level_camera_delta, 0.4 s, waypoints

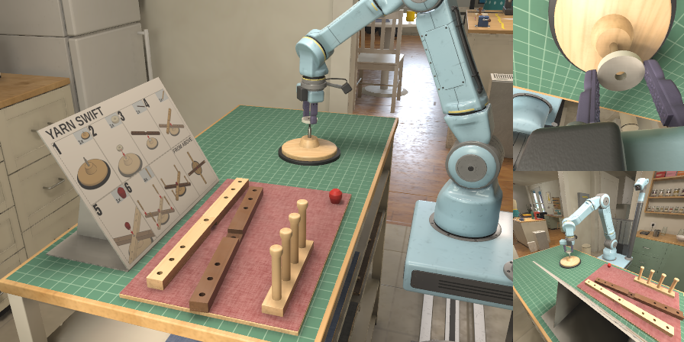R 147 439 1361, 0 100 1, -29 -1 96, 43. Base. Camera 551, -1 40 92, 100 2 0

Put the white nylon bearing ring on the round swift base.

R501520498500500500490 B500500500
